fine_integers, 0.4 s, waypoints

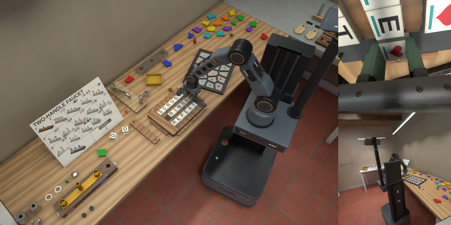R 83 -417 34, 0 0 -100, -24 -97 0, 33. Base. Camera 1100 3 1419, -50 -28 -82, -48 88 -1
8291,-41716,3373,-31140,3824,39,3297,0,0,0

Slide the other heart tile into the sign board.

11749,-42576,3313,-31210,3902,-39,2211,-2,0,-2
